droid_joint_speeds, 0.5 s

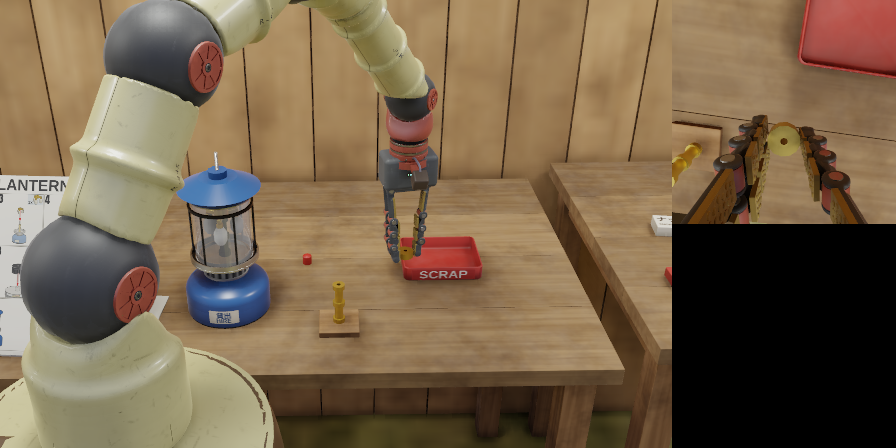R joints 30 36 26 73 0 45 -43, 615 -335 118, 0 0 -100, 23 -97 0, 28. Torso joints 247. Base. Camera -600 -268 825, 88 4 -48, 4 -100 -1

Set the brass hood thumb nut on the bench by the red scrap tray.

[0.01, 0.24, 0.06, -0.12, 0.00, -0.18, 0.49, 0.86, 0.000, 0.000, 0.000, 0.000]
